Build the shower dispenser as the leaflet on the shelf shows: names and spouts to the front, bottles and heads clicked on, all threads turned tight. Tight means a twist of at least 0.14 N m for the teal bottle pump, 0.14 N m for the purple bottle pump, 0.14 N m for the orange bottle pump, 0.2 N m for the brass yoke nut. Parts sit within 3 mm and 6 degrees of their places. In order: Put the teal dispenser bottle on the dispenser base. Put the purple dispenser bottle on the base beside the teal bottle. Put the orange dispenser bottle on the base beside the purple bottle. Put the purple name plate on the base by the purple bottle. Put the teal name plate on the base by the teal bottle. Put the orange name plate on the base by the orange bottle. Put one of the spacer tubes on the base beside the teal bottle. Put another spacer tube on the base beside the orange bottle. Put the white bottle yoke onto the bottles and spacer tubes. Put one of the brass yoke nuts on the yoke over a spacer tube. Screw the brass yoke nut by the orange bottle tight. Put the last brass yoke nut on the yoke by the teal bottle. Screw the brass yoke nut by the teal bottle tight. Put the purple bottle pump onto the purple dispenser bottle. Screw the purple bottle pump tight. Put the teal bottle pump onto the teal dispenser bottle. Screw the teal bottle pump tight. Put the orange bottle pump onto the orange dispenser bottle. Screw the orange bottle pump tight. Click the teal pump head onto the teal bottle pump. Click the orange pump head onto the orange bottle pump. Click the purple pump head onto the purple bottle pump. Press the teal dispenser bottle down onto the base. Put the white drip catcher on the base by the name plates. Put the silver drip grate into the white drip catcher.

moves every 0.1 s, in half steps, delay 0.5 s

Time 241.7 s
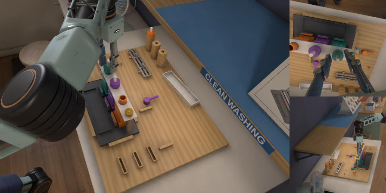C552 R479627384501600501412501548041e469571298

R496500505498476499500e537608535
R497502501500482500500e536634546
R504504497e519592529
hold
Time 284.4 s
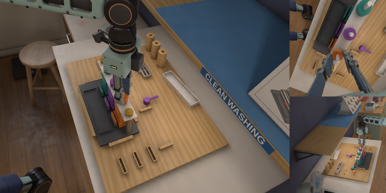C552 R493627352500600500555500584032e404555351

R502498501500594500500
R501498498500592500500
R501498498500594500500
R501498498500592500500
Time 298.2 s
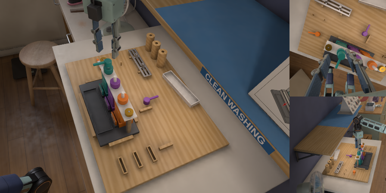C552 R477614391501600500592499462048e397567361

R475594548502436501500
R479582539502446501500
R485566528500458500500
R489544519500472500500
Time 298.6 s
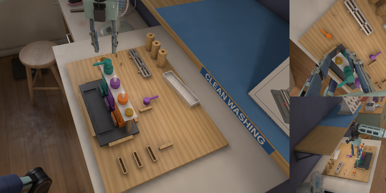C552 R473629406501600499599499511048e396572364

R492526512500484500500
R497510505
hold
R500500500502500501500
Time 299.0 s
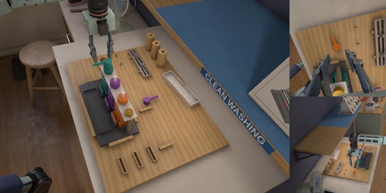C552 R468648415500600499585501553048e394579367

hold
hold
R500516500501500498500
R501532498
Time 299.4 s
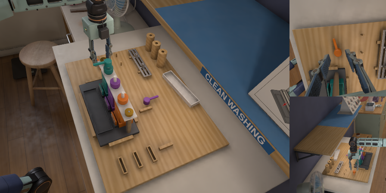C552 R467650416500600499582500557048e394581368

R500540500
R500534500e496522509
R500522500
hold
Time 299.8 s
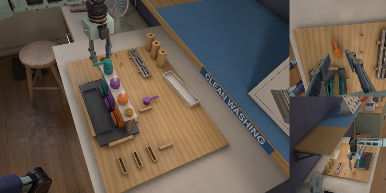C552 R467652416500600500582500557048e393581368

hold
hold
R500500500500500500467
hold
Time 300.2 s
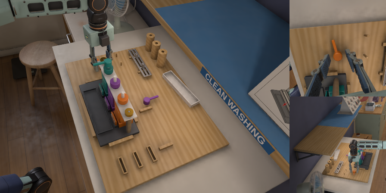C552 R467659416501600500582500557048e392585370

hold
hold
hold
hold
hold
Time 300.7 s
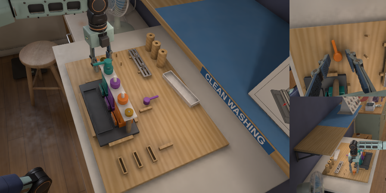C552 R467659416501600500582500557044e392585370

hold
R500498500
R500486500
R500470500
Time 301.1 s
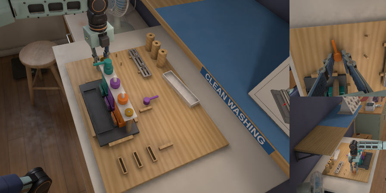C552 R467659416501600500582500557025e392585370

R501442498500498500500
R501418494500496500500
R504398486499492502500
R508390477499486502500
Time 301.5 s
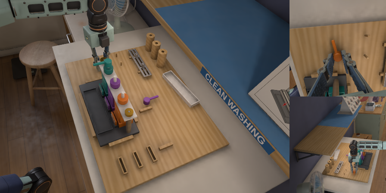C552 R467658416501600500582500557025e392584369

R515390463499478502500
R520400448500470500500
R526414431500458500500
R531432415500448500500
